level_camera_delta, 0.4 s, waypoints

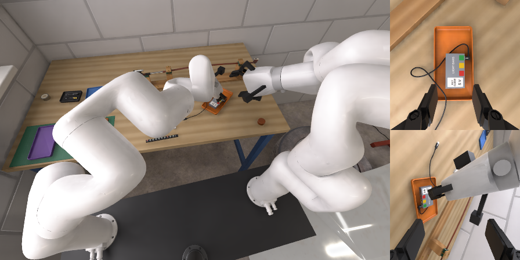R 174 481 521, -69 57 45, -49 -82 30, 89. L 88 598 573, 27 89 36, 81 -1 -59, 54. Camera 692, 0 85 53, 100 0 0

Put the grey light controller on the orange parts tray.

R500500500500500500500 L495474495499500501535
